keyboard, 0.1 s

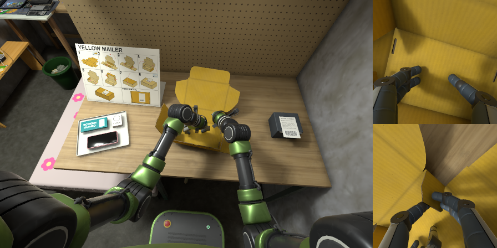R 158 767 478, 8 87 48, 62 34 -71, 3, tips 0 -10 147, 12 3 145, -12 17 149. L 47 807 451, 0 98 21, 100 0 -3, 51, tips 0 34 145, 12 -33 147, -12 -34 146. Base. Camera 830, 0 85 52, 100 0 0

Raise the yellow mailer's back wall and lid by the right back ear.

R> s1 k2 q2 l1 x3 L> z7
